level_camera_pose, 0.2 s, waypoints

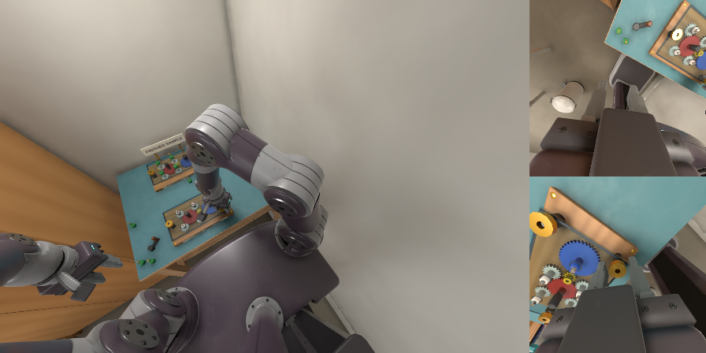R -178 707 278, 0 100 1, 98 0 -20, 36. L -410 521 34, 0 100 0, 65 0 76, 36. Base. Camera 770, 0 85 53, 100 0 0
R456677320500600501598500480036 L398630259500600500565500576036 B500500500

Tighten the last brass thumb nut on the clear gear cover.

R456677320500600500595500530036
